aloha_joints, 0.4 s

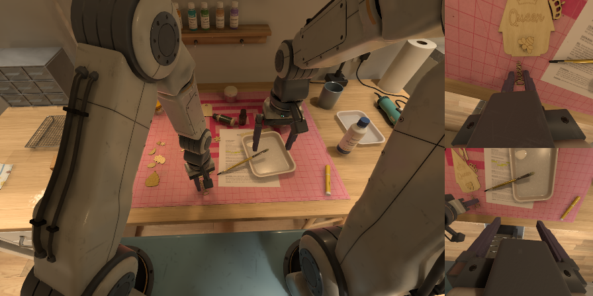R joints -6 5 128 0 48 6, 580 -153 210, 0 0 -100, 0 -100 0, 80. L joints -25 38 131 -1 11 50, 572 49 15, 0 0 -100, 41 -91 0, 20. Torso joints 648. Camera 236 -3 634, 63 -3 -78, -4 -100 0
[-0.438, 0.655, 2.285, -0.010, 0.199, 0.866, 0.25, -0.105, 0.082, 2.227, 0.000, 0.832, 0.105, 1.00, 0.648]

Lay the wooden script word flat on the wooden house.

[-0.438, 0.656, 2.284, -0.010, 0.199, 0.866, 0.17, -0.105, 0.082, 2.227, 0.000, 0.832, 0.105, 1.00, 0.648]
